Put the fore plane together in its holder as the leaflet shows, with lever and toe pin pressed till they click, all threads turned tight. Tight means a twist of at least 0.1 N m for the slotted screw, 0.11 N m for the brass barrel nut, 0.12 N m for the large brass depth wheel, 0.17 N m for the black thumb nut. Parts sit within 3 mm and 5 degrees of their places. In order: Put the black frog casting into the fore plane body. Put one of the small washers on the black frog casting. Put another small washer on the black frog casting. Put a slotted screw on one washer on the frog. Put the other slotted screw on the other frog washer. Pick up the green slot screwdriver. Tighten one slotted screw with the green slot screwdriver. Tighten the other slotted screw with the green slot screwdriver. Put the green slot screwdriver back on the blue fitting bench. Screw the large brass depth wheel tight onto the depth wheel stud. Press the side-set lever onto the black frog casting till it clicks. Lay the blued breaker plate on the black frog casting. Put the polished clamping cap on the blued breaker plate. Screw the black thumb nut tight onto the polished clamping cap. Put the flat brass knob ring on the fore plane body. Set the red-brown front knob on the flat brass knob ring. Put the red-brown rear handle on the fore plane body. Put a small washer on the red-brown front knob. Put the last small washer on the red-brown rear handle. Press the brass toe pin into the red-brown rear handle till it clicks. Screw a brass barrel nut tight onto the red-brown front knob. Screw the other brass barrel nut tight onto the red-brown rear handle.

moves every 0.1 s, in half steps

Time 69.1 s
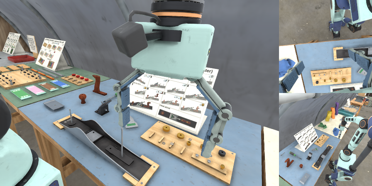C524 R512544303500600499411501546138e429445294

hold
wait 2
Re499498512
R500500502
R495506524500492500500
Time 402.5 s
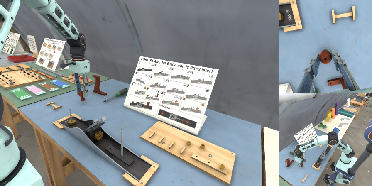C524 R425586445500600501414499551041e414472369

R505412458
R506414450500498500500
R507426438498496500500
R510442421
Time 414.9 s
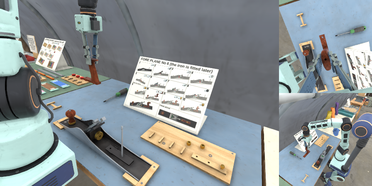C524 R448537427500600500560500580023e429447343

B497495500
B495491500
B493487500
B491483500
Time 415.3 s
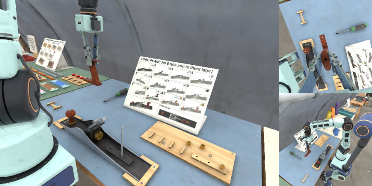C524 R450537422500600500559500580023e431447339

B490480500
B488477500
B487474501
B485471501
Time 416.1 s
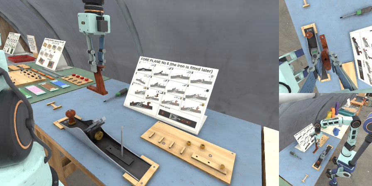C524 R462537396500600500559500581023e443447314

B481463500
B481462501
B481462501
B480462500
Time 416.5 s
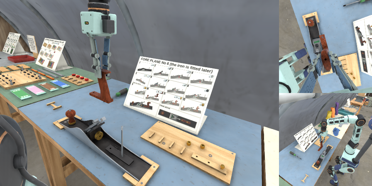C524 R471537379500600500559500581023e451447297

B481463500
B482465500
B483466500
B483467500
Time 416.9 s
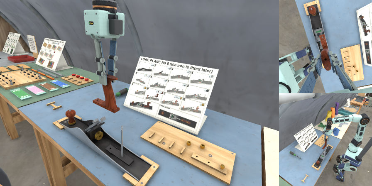C524 R478537363500600500559500581023e459447281

B484469501
B485471501
B486474500
B488477500
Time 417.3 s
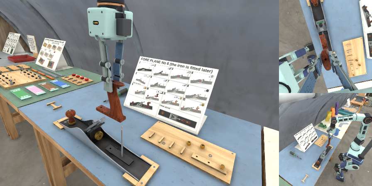C524 R484537351500600500559500581023e466447268

B489480500
B492483500
B494487500
B495490500
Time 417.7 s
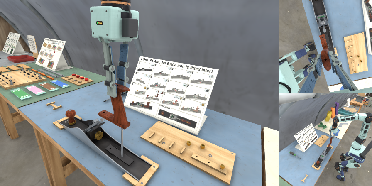C524 R488537344500600500559500581023e469447260

B497495500
hold
hold
R508516517498500500500
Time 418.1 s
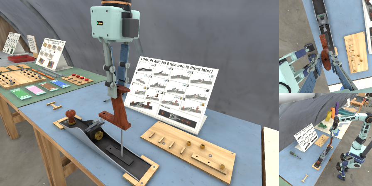C524 R488537343500600500559500581023e470447259

R517528528498502500500
R515532528
R506522515500502500500
R502516504500500500500
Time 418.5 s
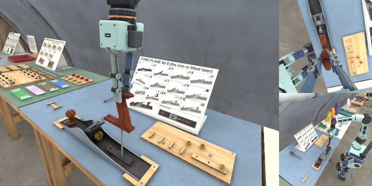C524 R491544348500600498560501580023e468450267

R500512500
hold
R500502500
R500500500
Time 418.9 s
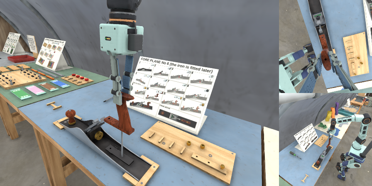C524 R491545348500600498560501580023e468450268

hold
R500502500
R500520500
R500540500
R500550500
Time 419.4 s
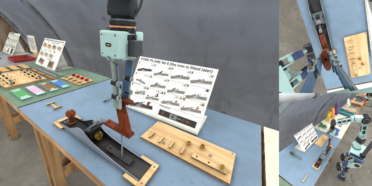C524 R491550348500600498560502580024e468451269

R500552498
R500552500
R500552500
R502550500
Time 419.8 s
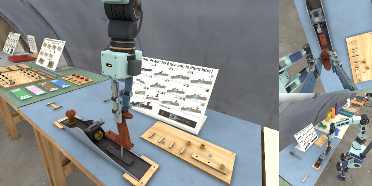C524 R491560348500600498560502580023e467453274

R502550500
R500546500
R502540500500502498500
R502524500
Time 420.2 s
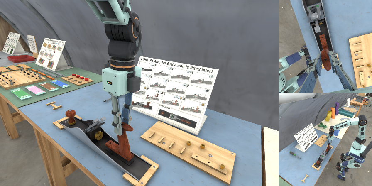C524 R491572348500600498560501580023e466455279

R502508502500500500500
hold
hold
R502500502
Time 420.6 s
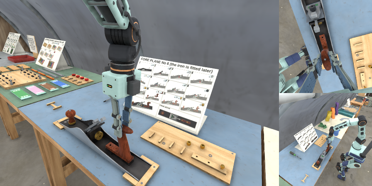C524 R491573348500600498560502580023e466456279

R502504502
R502506502
R502508502500498500500
R502506502
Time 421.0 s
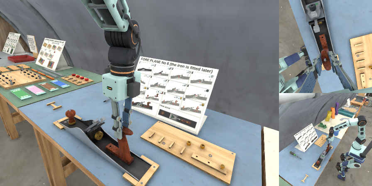C524 R491575348500600498559501581024e466456280

R502506502
hold
hold
R500500502
hold
hold
hold
R500500500
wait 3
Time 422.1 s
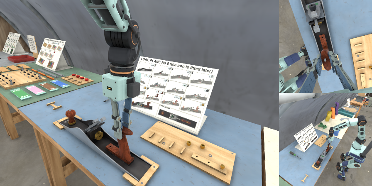C524 R491575348500600498559501581023e466456280

R500500500500500500514
hold
hold
hold
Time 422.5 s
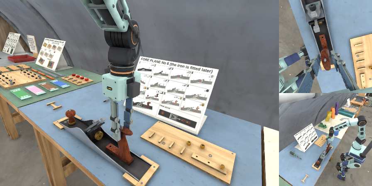C524 R491575348500600498559501581038e466456280

hold
hold
R500474500
R504446500500496500500
R517432494500476500500
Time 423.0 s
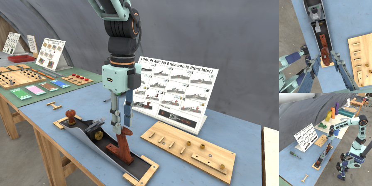C524 R491567348500600498556501583038e466454277

R530434485500450502500
R542444483500434502500
R552458484500426502500
R562492489500424500500
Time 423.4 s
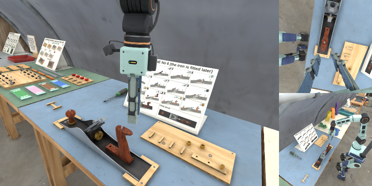C524 R502556344500600499509501600038e472451270

R569526498502426500500
R572552505500428500500
R573562509500430500500
R570562508502426500500
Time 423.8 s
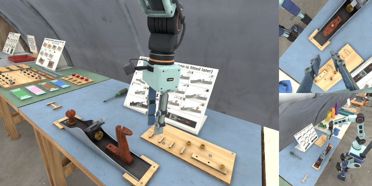C524 R517568345500600498455502589038e479454278

R566550508502424500500
R560538507502422500500
R551530508502422500500
R550524506502420500500
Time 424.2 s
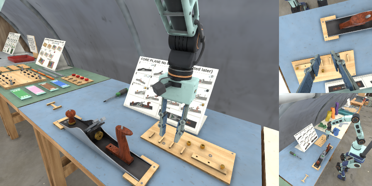C524 R530576347500600499412500548038e488459284

R546520505502424500500
R546520505502422498500
R545520507502422498500
R548520506502422500500
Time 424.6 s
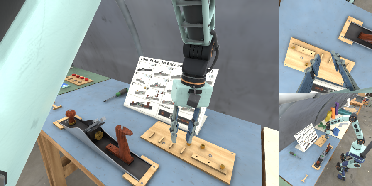C524 R541580349500600499400500490038e498463287

R546520505502422500500e539520509
R546520505502424500500
R545520507502424500500
R546520505502422498500
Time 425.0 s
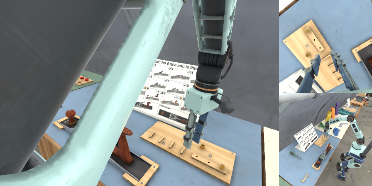C524 R551585350499600499423499436038e507468288

R546520505502422498500
R545520507502424500500
R546520505502424500500
R540518505502432498500
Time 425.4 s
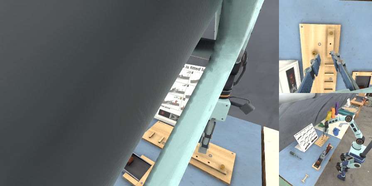C524 R561589351499600500471500404038e518475288

R530514504502448498500
R516508502500472500500
R506502501500490500500
hold
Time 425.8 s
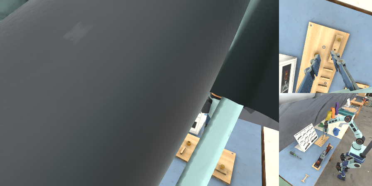C524 R564591352500600500490500400038e522478288

hold
R500518502500508498462
R502534502500514498500
R502534502500512500500
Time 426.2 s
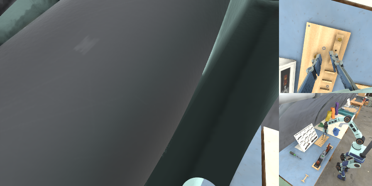C524 R564595352500600500484500401023e522479289

R500524502500508500500
R500518502
R500516500
R504510498
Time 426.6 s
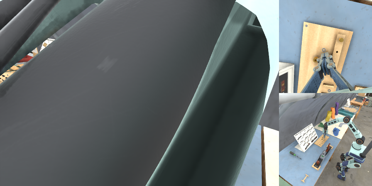C524 R564599352500600500481500402000e523481291

R508502497
R514500498
R521500496
R525500495
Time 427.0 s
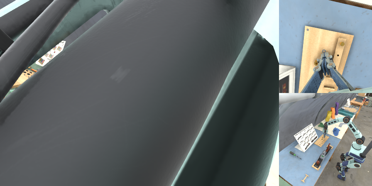C524 R568599351500600500482500402000e525482290

R527500495
R518502498
hold
hold
hold
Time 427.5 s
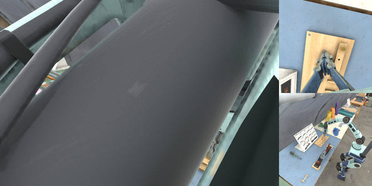C524 R571599351500600500482500402000e526484290

R500500500
R500500500500498500500
R498500498500484500500
R498500496500470500500
R499500494500464500500
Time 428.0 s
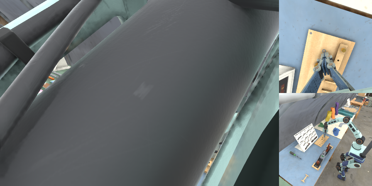C524 R571599351500600500493500400000e527484289

R499500494500462500500
R498500496502464500500
R500500496502470500500
R504500498500484500500
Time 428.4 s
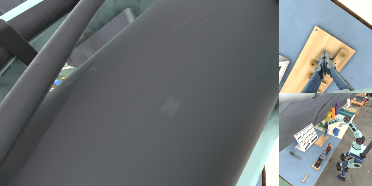C524 R571599350500600501517500402000e529483287

R510502501
R518502504
R528502505500500500500
R532502506
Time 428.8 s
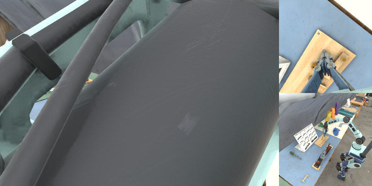C524 R574599350500600500522500402000e531486287

R531502508
R520502504
hold
hold
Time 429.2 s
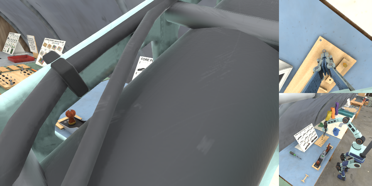C524 R579599351500600500522500402000e533489288

hold
R500500500
hold
R506500501
R514502504
R522502505
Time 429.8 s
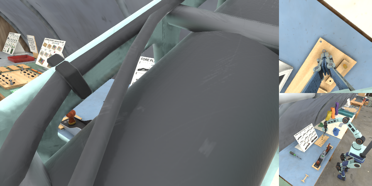C524 R580599351500600500522500402000e533490288

R528502505
R529502508
R527502507
R518502504
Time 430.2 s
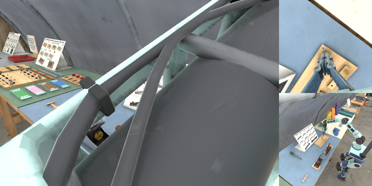C524 R585599353500600500522500402000e536495289

hold
hold
hold
R498502498500488500500
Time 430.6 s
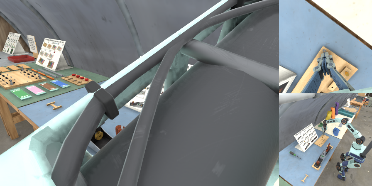C524 R587599353500600500523500403000e536495289

R498502498500478500500
R502502498500484500500
R506502501
R508502503
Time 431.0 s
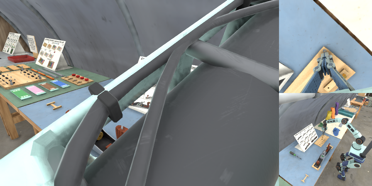C524 R587599353500600500532500405000e537495289

R510502503
R510502503
R510502503
R508502503
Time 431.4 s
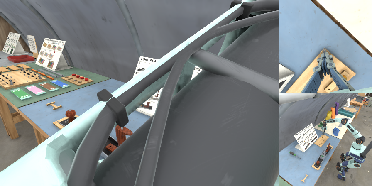C524 R589599353500600500532500405000e537497289

R508502503
hold
hold
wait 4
R498500500
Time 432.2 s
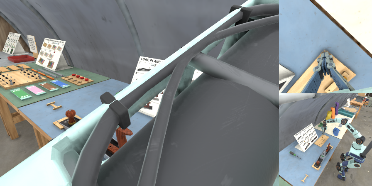C524 R590599353500600500532500405000e538498290

R494498497
hold
hold
hold
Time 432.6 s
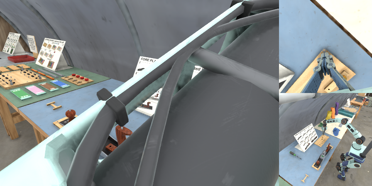C524 R589599353501600500532500405000e537497289

R504502502500498500500
R506502503500496500500
R506502501
R502502500
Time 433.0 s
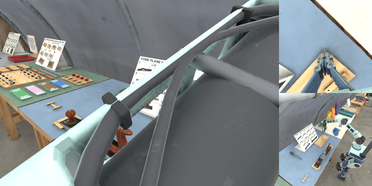C524 R590599353500600500534500406000e538498289

hold
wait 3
R496500500
R494498497
R494498497
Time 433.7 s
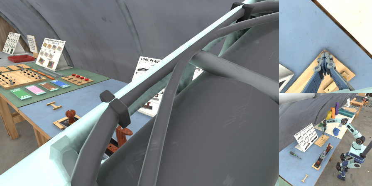C524 R589599353501600500534500406000e537497289

hold
hold
R500490500500500502522
R498482500500500498500
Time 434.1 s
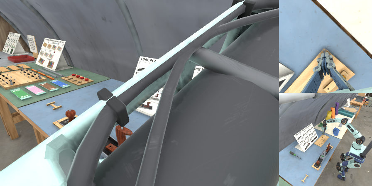C524 R589598353500600500533500406000e537497289

R502484502502506486500e475466503
R506490503503512474500e457450509
R512496501507520457500
R516498502511526443500
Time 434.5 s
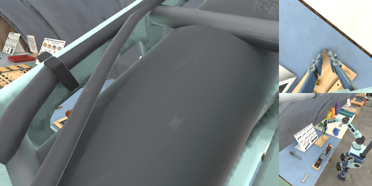C524 R590596353515599502527498404022e528486291

R512498501512524447500
R510498503511520457500
R508498501507512475500
hold
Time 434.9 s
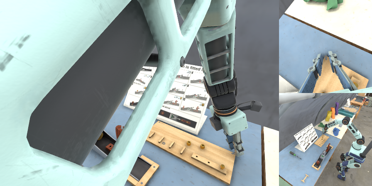C524 R592596354548587506511500401022e511480299

hold
hold
hold
hold
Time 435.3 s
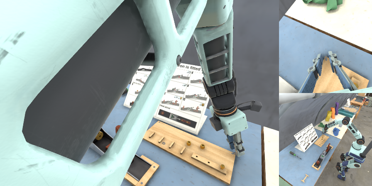C524 R592596354550587505510500401022e511480299

R504508502
R507514507500498500500
R509516505
R508512501
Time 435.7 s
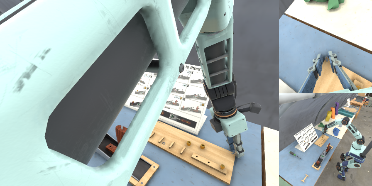C524 R594598355550587506511500401022e512483300

hold
hold
R500500500
hold
R500500500500500500488
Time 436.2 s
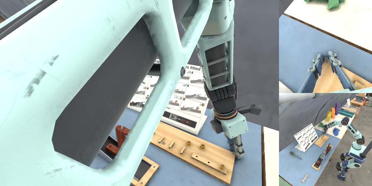C524 R594599355550587506511500401022e512483301

R500500500
hold
hold
R498500502500500500497
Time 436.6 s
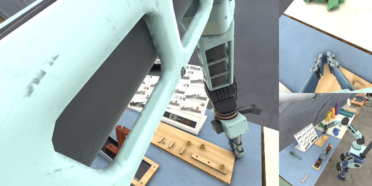C524 R594599355550587506511500401012e512483301

hold
hold
R498490502
R498480502
